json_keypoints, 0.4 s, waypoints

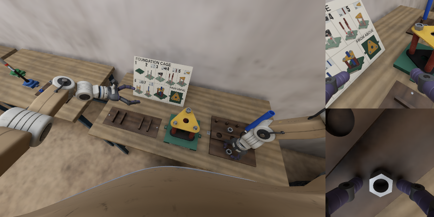R 227 -421 16, 0 0 -100, -94 -35 0, 46, tips 0 -31 146, 0 31 147. L 521 107 252, 25 -83 -50, -96 -28 0, 83, tips 0 50 146, 0 -50 146. Base. Head -5 57. Camera 85 -8 774, 54 -5 -84, -9 -100 0
{"right": {"points": [226.4, -421.3, 136.3, 257.2, -409.7, 16.3, 195.9, -432.8, 16.2], "thumb": [0.0, -31.4, 146.3], "index": [0.0, 30.7, 146.6]}, "left": {"points": [491.7, 207.0, 312.5, 471.9, 92.8, 252.4, 570.5, 122.1, 252.3], "thumb": [0.0, 50.0, 146.0], "index": [0.0, -49.5, 146.2]}, "base": [0.0, 0.0, 0.000], "head": [-0.088, 0.996]}

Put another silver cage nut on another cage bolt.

{"right": {"points": [226.7, -421.0, 136.3, 249.1, -412.6, 16.4, 204.5, -429.5, 16.3], "thumb": [0.0, -24.3, 145.3], "index": [0.0, 22.4, 145.6]}, "left": {"points": [491.9, 207.0, 312.4, 472.0, 92.8, 252.4, 570.6, 122.1, 252.2], "thumb": [0.0, 50.1, 146.0], "index": [0.0, -49.7, 146.2]}, "base": [0.0, 0.1, 0.000], "head": [-0.089, 0.994]}
